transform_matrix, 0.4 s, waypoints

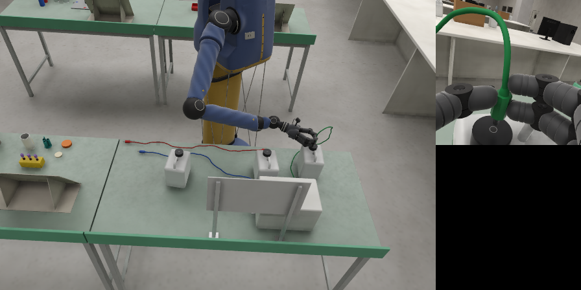R 831 -68 231, 87 49 -10, 50 -85 18, 8, tips 0 -22 159, 15 8 161, -15 9 162. Base. Camera 1556 -1357 1577, -54 43 -73, 58 81 5
matrix: -0.002 0.498 0.867 0.831 0.208 -0.848 0.488 -0.068 0.978 0.182 -0.102 0.231; gripper: 0.008; thumb: 0.000 -0.022 0.159; index: 0.015 0.008 0.161; middle: -0.015 0.009 0.162
base: 0.000 0.000 0.000

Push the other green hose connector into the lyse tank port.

matrix: -0.003 0.498 0.867 0.832 0.208 -0.848 0.488 -0.068 0.978 0.182 -0.101 0.225; gripper: 0.000; thumb: 0.000 -0.005 0.150; index: 0.015 -0.005 0.153; middle: -0.015 -0.007 0.153
